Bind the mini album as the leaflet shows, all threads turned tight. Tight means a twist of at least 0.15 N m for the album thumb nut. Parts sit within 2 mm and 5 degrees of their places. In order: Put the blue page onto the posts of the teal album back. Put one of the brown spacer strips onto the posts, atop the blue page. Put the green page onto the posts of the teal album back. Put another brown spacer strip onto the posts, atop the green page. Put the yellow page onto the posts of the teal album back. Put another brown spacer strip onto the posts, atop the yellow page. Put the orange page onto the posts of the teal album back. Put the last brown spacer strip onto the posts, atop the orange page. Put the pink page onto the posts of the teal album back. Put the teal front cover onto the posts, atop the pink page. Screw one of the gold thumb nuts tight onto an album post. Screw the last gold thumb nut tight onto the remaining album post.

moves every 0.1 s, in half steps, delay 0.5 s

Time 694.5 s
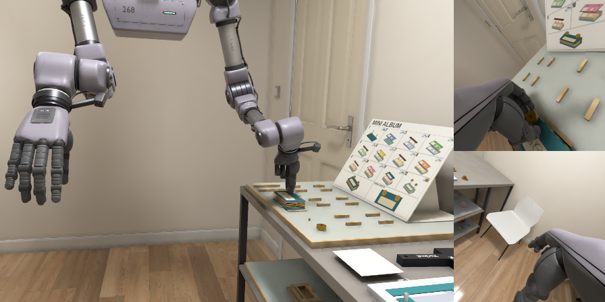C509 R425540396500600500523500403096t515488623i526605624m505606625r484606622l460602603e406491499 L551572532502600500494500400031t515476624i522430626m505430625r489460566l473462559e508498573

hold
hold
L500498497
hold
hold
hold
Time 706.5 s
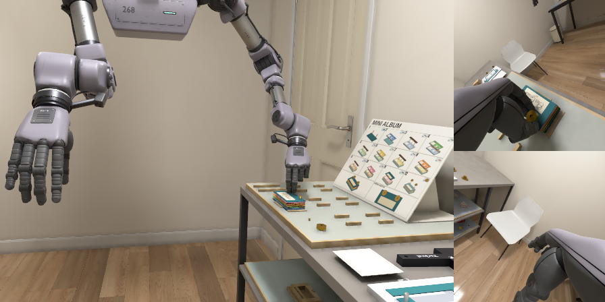C509 R425540396500600500523500403096t515488623i526605624m505606625r484606622l460602603e406491499 L551573533501600500521500598017t515469624i522436625m505438625r488457555l472459550e536466608

L500502500502622501500
L500502500502622501500t502487496
L500502500503618500500
L500500500503586500500
hold
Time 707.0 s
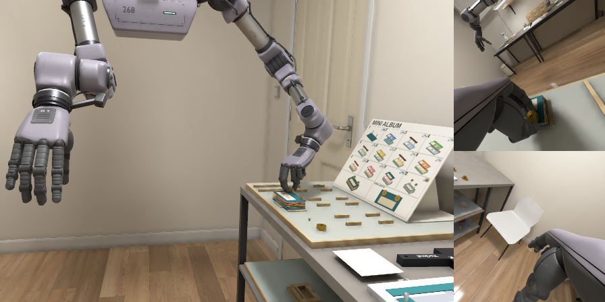C509 R425540396500600500523500403096t515488623i526605624m505606625r484606622l460602603e406491499 L551573532501600500587500550017t515469624i522436625m505438624r488457555l472459550e544470594

L500502503503510497500
Lt500490497i499508498m500502500
Lt500488496i499508497m500503499
Lt500489497i499507498
L499500502500498500500t500495499i500503499m500501499
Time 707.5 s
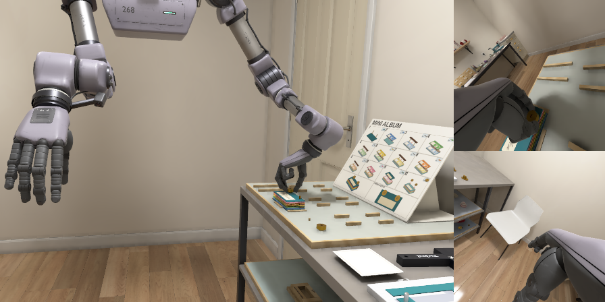C509 R425540396500600500523500403096t515488623i526605624m505606625r484606622l460602603e406491499 L551573532499600499589501454017t516469624i522436625m505438624r488457555l472459550e534486576

L500500500500494500500t501500500i500499500m500499500
L500500503500462500500t501500500
L500500503500418500500t500501500i500499500m500499500
L500498503500390500500i500499500m500499500
L499498502500378500500t500501500i500498501m500498500
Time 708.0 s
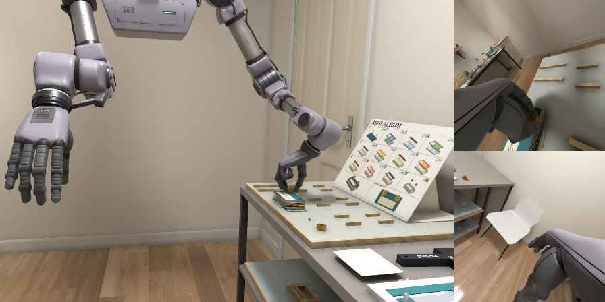C509 R425540396500600500523500403096t515488623i526605624m505606625r484606622l460602603e406491499 L551573532500600500587500450017t516469624i522436625m505438624r488457555l472459550e533487576

L498498499497378500500t500503499i500496500m500496499
L500498500497376500500t501503500
L499498502497386500500t501503500m500498500
L497498500498396499500t500502500m500499501r500501503l500501503
L497500500498408499500t499501500m500499501r500503506l501503505
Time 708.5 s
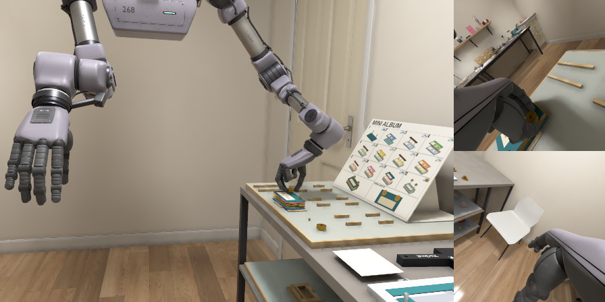C509 R425540396500600500523500403096t515488623i526605624m505606625r484606622l460602603e406491499 L551573533500600501600500507021t516471624i522434625m505436624r488457555l472459550e541476587

L498500499497420500500t499501500m500498501r500503507l501502506
L498498499497432500500r500501506l500502505
L498498496498438499500r500500505l500500504
L497500497498442499500
L498500496497440497500
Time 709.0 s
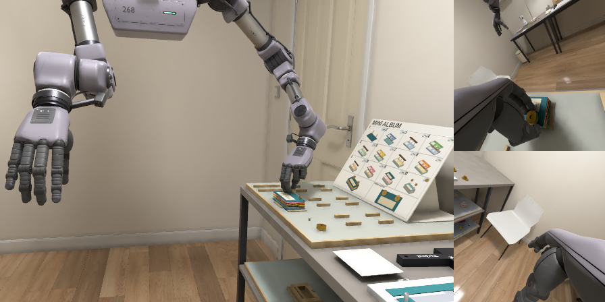C509 R425540396500600500523500403096t515488623i526605624m505606625r484606622l460602603e406491499 L551572533500600502555499584029t516475624i522431625m505432624r488457556l472460551e543465601

L498498496497440497500l500500501
L497500497498440499500
L498500496498438499500
L498502496500426497500
L498500496500410497500
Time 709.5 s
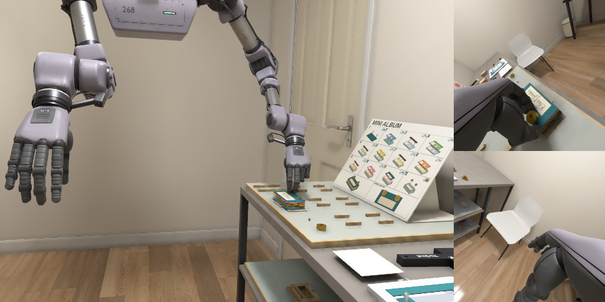C509 R425540396500600500523500403096t515488623i526605624m505606625r484606622l460602603e406491499 L551572533499600501496499600030t515476624i522430625m505430625r489460565l473462559e529469611

L498500496498398499500
L501498496498388499500
L500500497500382500500
L500500497500380500500
L500500497503380500500
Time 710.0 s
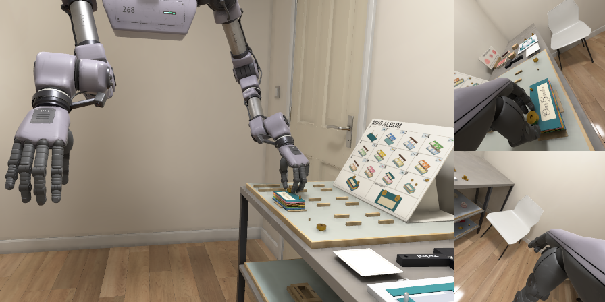C509 R425540396500600500523500403096t515488623i526605624m505606625r484606622l460602603e406491499 L550572533499600501442499582030t515476624i522430625m505430625r489460566l473462560e513476613

L501500498503380500500
L500500497502378501500
L501500498502376501500
L501500498502378501500
L501500498503380503500
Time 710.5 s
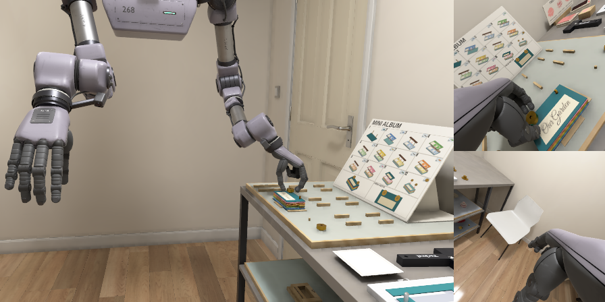C509 R425540396500600500523500403096t515488623i526605624m505606625r484606622l460602603e406491499 L550572532500600499401500484030t515476624i522430625m505430625r489460566l473462560e496492595

L500498500503406503500
L501496498503452503500
L499500502500486503500
hold
hold
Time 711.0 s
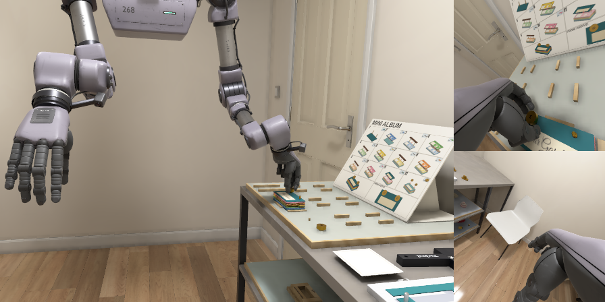C509 R425540396500600500523500403096t515488623i526605624m505606625r484606622l460602603e406491499 L551572532501600499459499409030t515476624i522430625m505430625r489460566l473462560e503498577

Lt500498500i500503500m500503500
Lt500494500i499506500m500506500
Lt500491500i499509500m500509500
Lt500490500
Lt500497499i500502499m500501499l500500499
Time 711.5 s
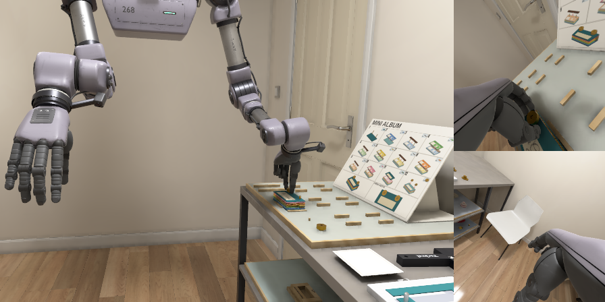C509 R425540396500600500523500403096t515488623i526605624m505606625r484606622l460602603e406491499 L551572532500600500500500400030t515476624i522430625m505430625r489460566l473462560e511497572

L500502500t501487495i500506497m500504497r500500497l500500498
Lt503477490i499511495m500509494l500500497
Lt503476491m500510495r500500497
Lt503476491i499514496m500512496r500500497l500500498
Lm500512496l500500498
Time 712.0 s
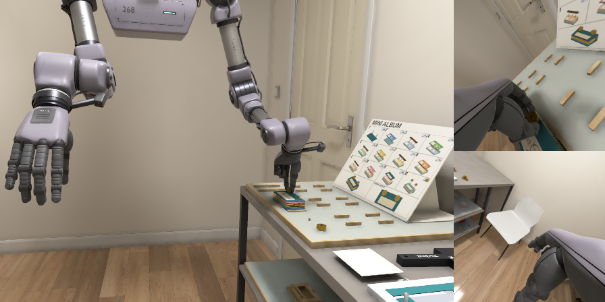C509 R425540396500600500523500403096t515488623i526605624m505606625r484606622l460602603e406491499 L551572532500600500500500400019t515470625i522436626m505437626r489460566l473462560e511497572

Lr500500497l500500498
Lr500499497l500500498
L501500498500524500500
L501502498500566500500r500499497l500499498
L498502499500598500500t502478492i499512496m500509496r500499498l500499498
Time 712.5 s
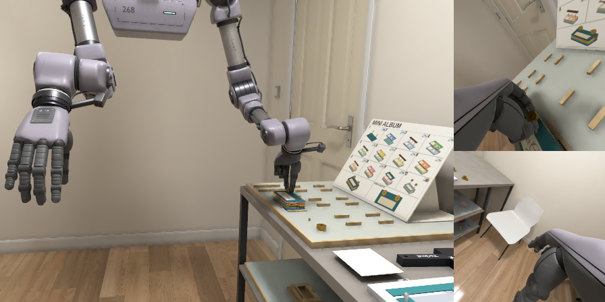C509 R425540396500600500523500403096t515488623i526605624m505606625r484606622l460602603e406491499 L551572532500600500500500400016t515468623i522437625m505438624r489460562l473462556e511497572

L498502499500610500500t502476490i499513495m500511495r500499498
L500502497500600500500r500499499l500499498
L500502497498582499500r500499499
L500502497498568499500t501476491l500499499
L500502497497562500500
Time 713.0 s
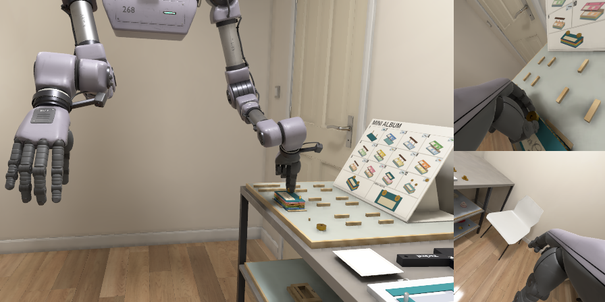C509 R425540396500600500523500403096t515488623i526605624m505606625r484606622l460602603e406491499 L551572532500600500479500402016t516468623i522437625m505438625r488459558l473462553e507498573

L500502497499560502500
L500502497497560500500
L498502496498560499500
L498502499498560499500
L498502499499552502500t498477491i499513496
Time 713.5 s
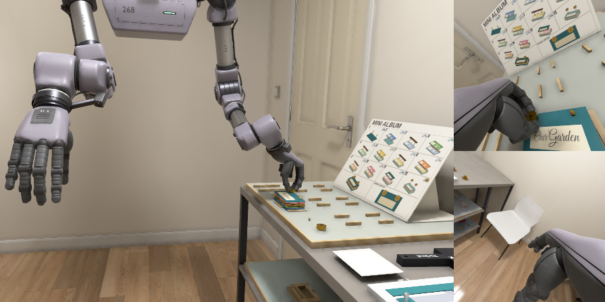C509 R425540396500600500523500403096t515488623i526605624m505606625r484606622l460602603e406491499 L551573532500600501413500451015t516468623i522437625m505438624r488457556l472460551e496495590

L498502499499538502500
L498502499499526502500
L498502499499522502500
L498502499499520502500
L498502499498520499500
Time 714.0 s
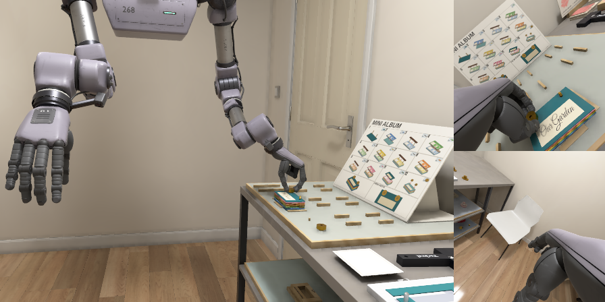C509 R425540396500600500523500403096t515488623i526605624m505606625r484606622l460602603e406491499 L551573532500600501400500497015t518468623i522437625m505438624r488457556l472460551e497490599

L498502499498520499500t496477491
L498502499500520500500
L498502499500520500500
L500502500499520502500
L500500500500500500500
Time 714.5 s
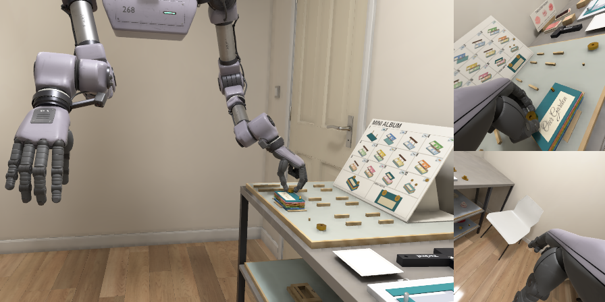C509 R425540396500600500523500403096t515488623i526605624m505606625r484606622l460602603e406491499 L551573532500600500403500524015t518467623i522437625m505438624r488457556l472460551e500486605

hold
hold
hold
hold
L500502500500514500500
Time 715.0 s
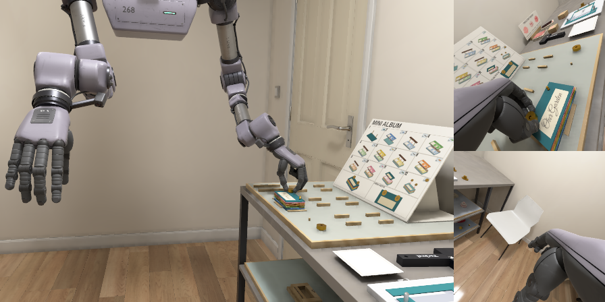C509 R425540396500600500523500403096t515488623i526605624m505606625r484606622l460602603e406491499 L551573532500600500408500539015t517468623i522438625m505438625r488457556l472460551e502484608

L497502500500528500500
L497502500499536502500
L497502500499536502500t496477491i499512496
L499502502500522500500
L500502500500510500500
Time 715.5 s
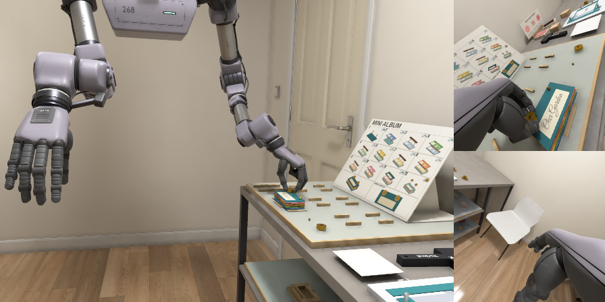C509 R425540396500600500523500403096t515488623i526605624m505606625r484606622l460602603e406491499 L551573532500600500406500535015t516467623i522438625m505437625r488457556l472460551e501485607

hold
hold
Lt497483494i500509497m500510496
L499500502t499494498i500503499m500503499
Lt500501500i500499500m500499500
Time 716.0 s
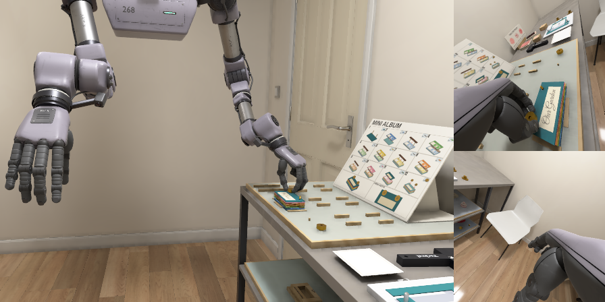C509 R425540396500600500523500403096t515488623i526605624m505606625r484606622l460602603e406491499 L550573532500600500418500557015t516467623i522438625m505437625r488457556l472460551e505481610

hold
L500500500t499501500
Lt499501500i500500499m500500499
Lt499503500i500498500m500498500
Lt498506500i501494500m500494500r500501503l500501502
Lt498507500m500494500r500501505l501502505
Lt499504500m500497500r500501505l501502506
Lr500501506l500501505
Lt500500501r500501505l500500504
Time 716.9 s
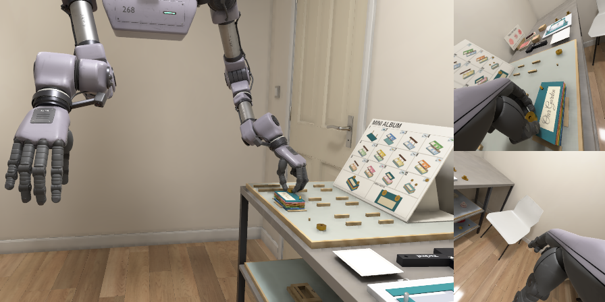C509 R425540396500600500523500403096t515488623i526605624m505606625r484606622l460602603e406491499 L550573532500600500418500558020t517470624i522436625m505435625r488457556l472460551e506481610

Lt499503501i500498501m500498501r500501504
L500492500i500498500m500498500
L501484496500498500500r500501501
L504476480502488501500
L507472457502476501500r500500501
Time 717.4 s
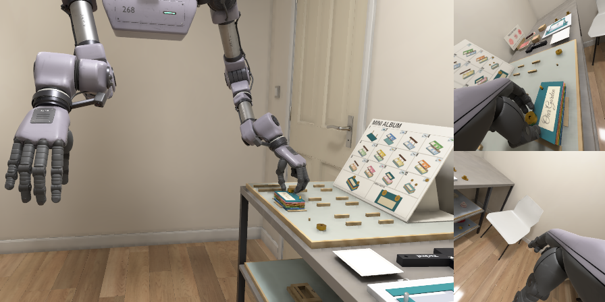C509 R425540396500600500523500403096t515488623i526605624m505606625r484606622l460602603e406491499 L550573532500600500418500558032t516476624i523430625m505430625r489459563l473462557e506481610

L511480424500468500500
L514492401500468500500
L517500387500468500500
L518500390501468498500
L516500392501468498500
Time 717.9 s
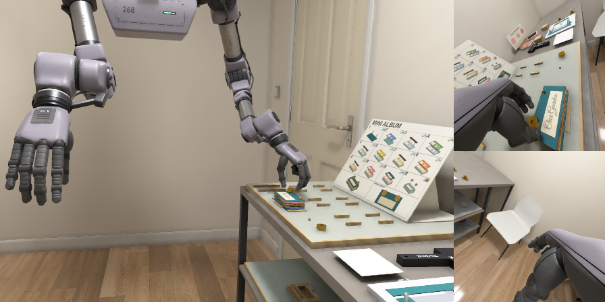C509 R425540396500600500523500403096t515488623i526605624m505606625r484606622l460602603e406491499 L551569529500600500415499553036t515479625i523428625m505428625r489460566l473462559e506481610

L516502389500468500500
L519502389500470500500
L518502393501470498500
L516502399501468498500
L514506411500468500500
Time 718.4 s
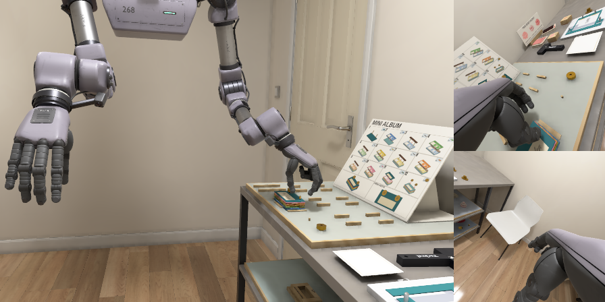C509 R425540396500600500523500403096t515488623i526605624m505606625r484606622l460602603e406491499 L554567504500600500404500526036t515479625i523428625m505428625r489460566l473462559e501496587

L512518435500470500500
L509528458500470500500
L501528480498468499500
L499520494498470499500
L502510501501482498500
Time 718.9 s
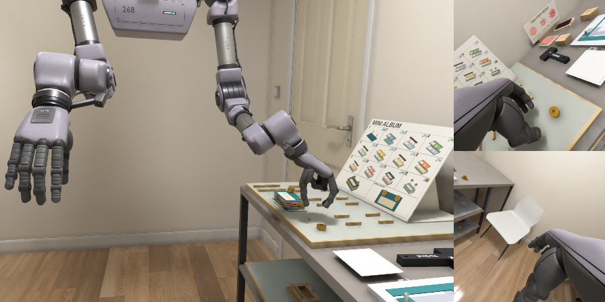C509 R425540396500600500523500403096t515488623i526605624m505606625r484606622l460602603e406491499 L559568474499600500400499495036t515479625i523428625m505428625r489460566l473462559e500500544

L502504501
hold
hold
hold
hold
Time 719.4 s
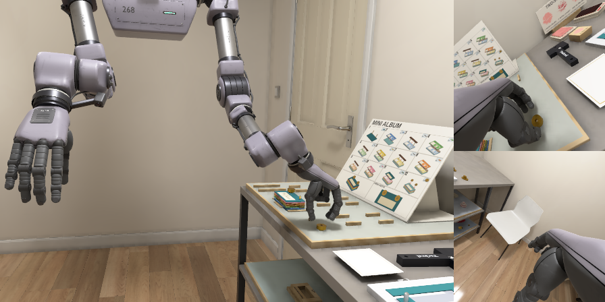C509 R425540396500600500523500403096t515488623i526605624m505606625r484606622l460602603e406491499 L559574468500600500404500471036t515479625i523428625m505428625r489460566l473462559e501497530

hold
L500510500
L500520500499500502500
L499522502
L500520500
L500516500
L498512499
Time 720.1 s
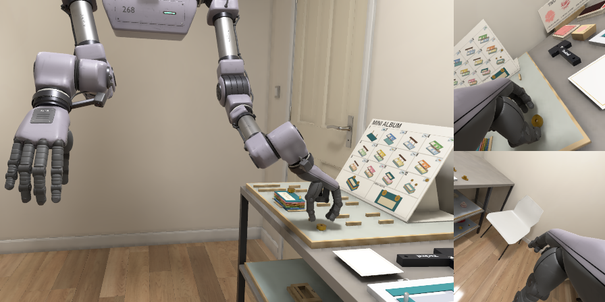C509 R425540396500600500523500403096t515488623i526605624m505606625r484606622l460602603e406491499 L560575468500600501404500470036t515479625i523428625m505428625r489460566l473462559e501496528

L500506500
L500504500
hold
hold
Lt500497500m500501501
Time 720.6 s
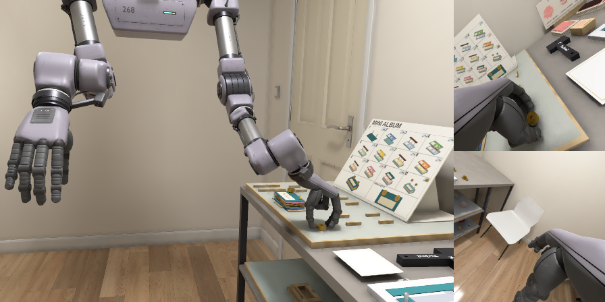C509 R425540396500600500523500403096t515488623i526605624m505606625r484606622l460602603e406491499 L559579468499600500405500470036t515479625i523428625m505428625r489460566l473462559e502495526

Lt500494500i500504501m500505501
Lt500491500i499507500m500508500
Lt500489500i499510500m500510500
Lt500495500i499506500m500506500
Lt500501500i500505500m500503500
Lt501496498i500501499m500502498r500500499
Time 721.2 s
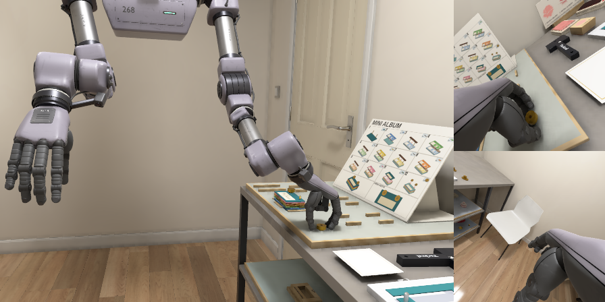C509 R425540396500600500523500403096t515488623i526605624m505606625r484606622l460602603e406491499 L559580468499600500405499470033t515476625i523428625m505429626r489460566l473462559e502495525

Lt501490497i500502499m500504498r500500497l500500498
Lt501489497i500502499
Li500503499r500500497l500500497
Li500504499m500505498r500500497
Ll500500498
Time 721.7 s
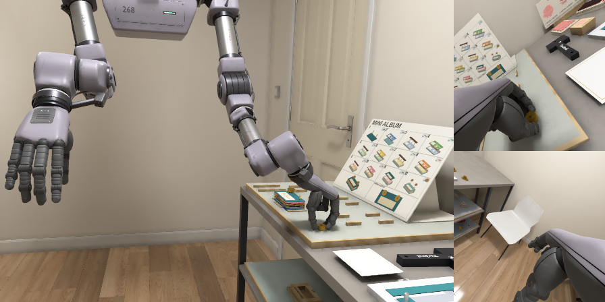C509 R425540396500600500523500403096t515488623i526605624m505606625r484606622l460602603e406491499 L560580468499600500405500470020t515471625i522437626m505436626r489460566l473462559e502495525

Lt500492498r500500497l500500498
L500498500
L500494500r500499497l500499498
L500488500
L500476500500498500500t501492498r500499498l500499498
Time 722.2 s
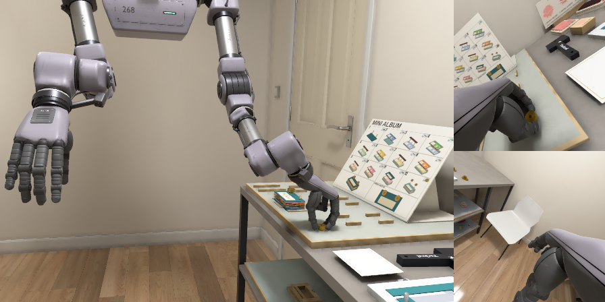C509 R425540396500600500523500403096t515488623i526605624m505606625r484606622l460602603e406491499 L559580468499600500405499470018t515469624i522436625m505436626r489460561l473462556e502495525

L502464501500492500500
L501454506500480500500r500499498l500499498
L499450514501470498500
L496460530501464498500
L495474547502464501500
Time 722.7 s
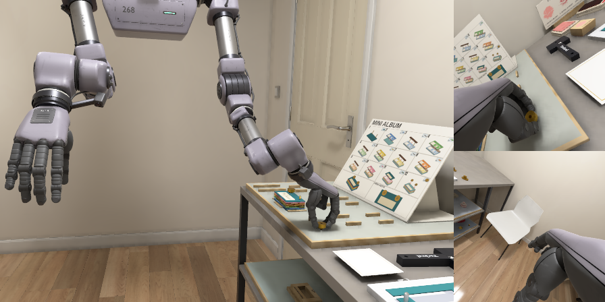C509 R425540396500600500523500403096t515488623i526605624m505606625r484606622l460602603e406491499 L559577468499600500405499470018t515469624i522436625m505436625r488459558l473461553e501495527

L494488557502464501500
L493496559500464500500
L491500558500464500500
L493500559502464501500
L493500559502464501500
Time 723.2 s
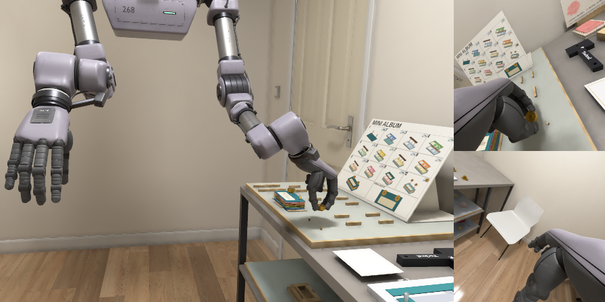C509 R425540396500600500523500403096t515488623i526605624m505606625r484606622l460602603e406491499 L559567472500600500414500449018t515469624i522436625m505436625r488458556l472460551e501496529

L494500557500464500500
L493500559503464500500
L495500560503464500500
L495500560500464500500
L493500559500464500500
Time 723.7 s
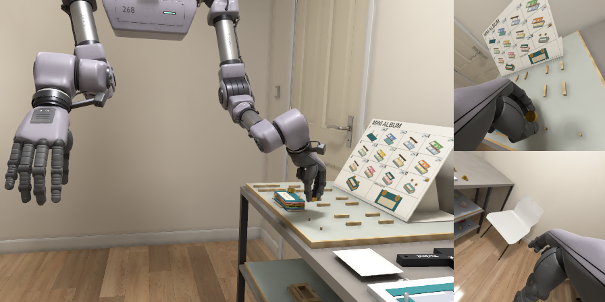C509 R425540396500600500523500403096t515488623i526605624m505606625r484606622l460602603e406491499 L557566488500600500435499424018t515469624i522436625m505436625r488458556l472460551e503499538

L492502553502464501500
L494504545502464501500
L498510534502464501500
L498514522500466500500
L500512510500472500500
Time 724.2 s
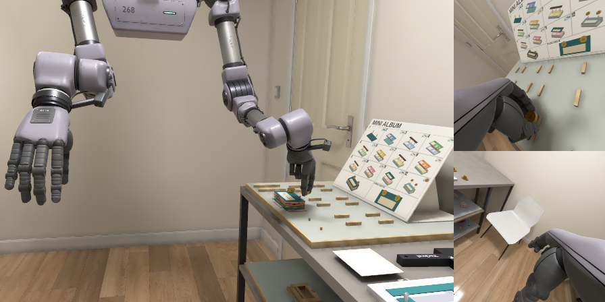C509 R425540396500600500523500403096t515488623i526605624m505606625r484606622l460602603e406491499 L556566504500600500463500407018t515469624i522436625m505436625r488458556l472460551e506500547

L499508504500482500500
L500504500500492500500
hold
hold
hold
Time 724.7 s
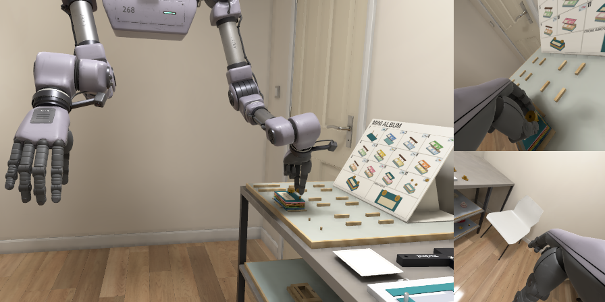C509 R425540396500600500523500403096t515488623i526605624m505606625r484606622l460602603e406491499 L555569513500600500496500400018t515469624i522436625m505436625r488458556l472460551e511499553

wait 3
L501504498
L503508500
L501510498
L500508500
L500508500
L500506500
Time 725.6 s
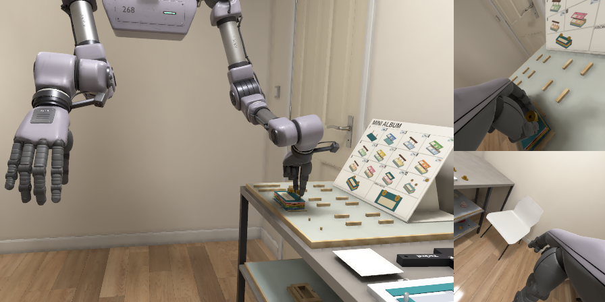C509 R425540396500600500523500403096t515488623i526605624m505606625r484606622l460602603e406491499 L555569513500600500500500400018t515469624i522436625m505436625r488458556l472460551e512498552

L500504500
hold
hold
L500502500499548502500t501488497i500506498m500507497
L500502500499596502500t501486496i500507498m500508497r500499500
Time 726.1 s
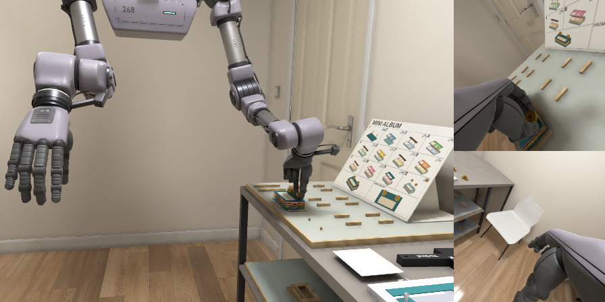C509 R425540396500600500523500403096t515488623i526605624m505606625r484606622l460602603e406491499 L555572513500600500500500400018t515469624i522436625m505436625r488458556l472460551e512498551

L496502499500620500500m500509497
L498500499500624500500t501486496
L499502502498622499500
L499502502498624499500
L499500502498620499500
L500500503498624499500
